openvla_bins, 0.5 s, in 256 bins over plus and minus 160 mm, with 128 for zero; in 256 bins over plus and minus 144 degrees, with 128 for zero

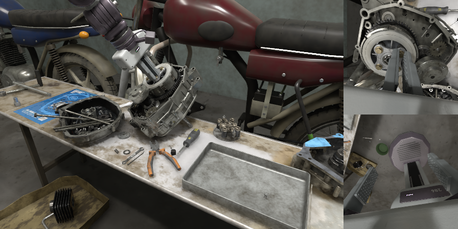R 9 -93 -11, 0 88 47, 29 45 -85, 104. L -49 -114 688, 54 58 61, -48 80 -34, 9. Camera 406, 0 -88 -47

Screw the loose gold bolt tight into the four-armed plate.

128 128 128 128 128 128 255 127 127 127 117 116 116 58
